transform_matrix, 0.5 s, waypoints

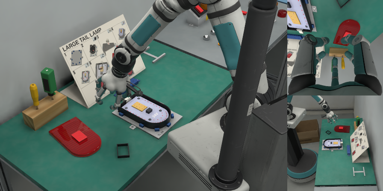R 532 213 220, 32 13 -94, 42 87 27, 61, tips 0 -39 147, 37 -12 147, 23 31 146, -23 31 146, -37 -12 146. Base. Camera -496 745 1140, 65 -44 -62, -55 -84 2
matrix: -0.847 0.422 0.323 0.532 0.482 0.866 0.134 0.213 -0.223 0.269 -0.937 0.220; gripper: 0.061; thumb: 0.000 -0.039 0.147; index: 0.037 -0.012 0.147; middle: 0.023 0.031 0.146; ring: -0.023 0.031 0.146; little: -0.037 -0.012 0.146
base: 0.000 0.000 0.000

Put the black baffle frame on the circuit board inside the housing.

matrix: -0.714 0.700 0.000 0.463 0.700 0.714 -0.002 0.197 -0.002 -0.002 -1.000 0.036; gripper: 0.062; little: -0.036 -0.012 0.147
